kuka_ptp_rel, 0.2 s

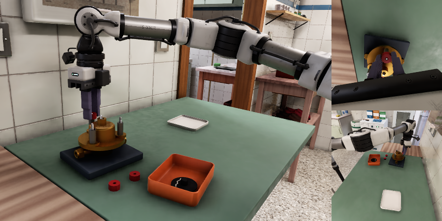R joints 17 104 -93 69 -76 92 39, 830 198 975, 0 0 -100, 23 -97 0, 23. Torso joints 609. Base. Camera 322 626 1183, 53 -80 -29, -83 -56 5

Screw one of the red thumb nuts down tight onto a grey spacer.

PTP_REL {A1 -0.05, A2 1.01, A3 -1.50, A4 0.04, A5 1.47, A6 -1.02, A7 23.66}
GRIP(0.0)
